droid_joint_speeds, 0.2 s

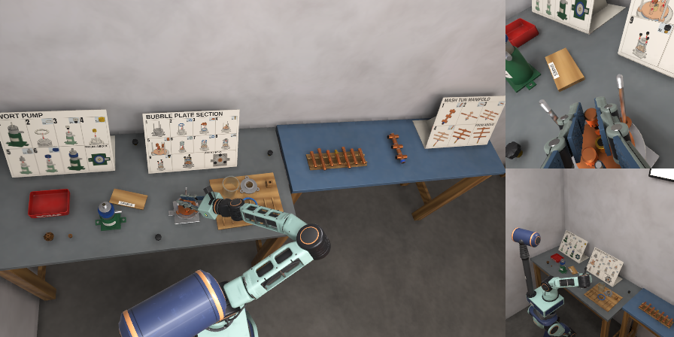R joints 76 61 64 131 23 7 70, 491 59 119, 47 67 -57, 81 -58 -1, 17. Torso joints 354. Base. Camera -142 161 1598, 44 -25 -86, -20 -96 18

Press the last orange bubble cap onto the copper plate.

[0.00, 0.09, -0.07, -0.02, -0.04, -0.02, -0.06, 0.94, 0.000, 0.000, 0.000, 0.00]
